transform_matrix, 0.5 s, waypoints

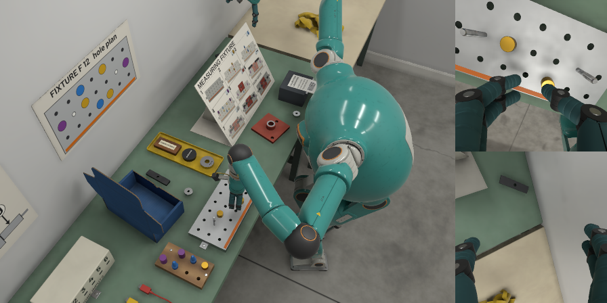R 424 -515 256, 32 -26 -91, 73 -55 41, 126, tips 0 -75 146, 12 74 147, -12 74 147. L 392 296 78, 3 3 -100, -9 -100 -3, 25, tips 0 22 145, 12 -20 147, -12 -21 147. Base. Camera 357 1015 1272, 5 -61 -79, -100 -8 -1
right matrix: 0.608 0.728 0.316 0.424 0.794 -0.551 -0.258 -0.515 -0.014 0.408 -0.913 0.256; gripper: 0.126; thumb: 0.000 -0.075 0.146; index: 0.012 0.074 0.147; middle: -0.012 0.074 0.147
left matrix: 0.995 -0.092 0.027 0.392 -0.093 -0.995 0.026 0.296 0.024 -0.028 -0.999 0.078; gripper: 0.025; thumb: 0.000 0.022 0.145; index: 0.012 -0.020 0.147; middle: -0.012 -0.021 0.147
base: 0.000 0.000 0.000

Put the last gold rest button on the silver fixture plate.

right matrix: 0.608 0.728 0.316 0.424 0.794 -0.551 -0.259 -0.515 -0.014 0.408 -0.913 0.257
left matrix: 0.992 -0.082 0.099 0.461 -0.089 -0.993 0.071 0.471 0.092 -0.079 -0.993 0.083; gripper: 0.026; thumb: 0.000 0.021 0.145; index: 0.012 -0.021 0.147
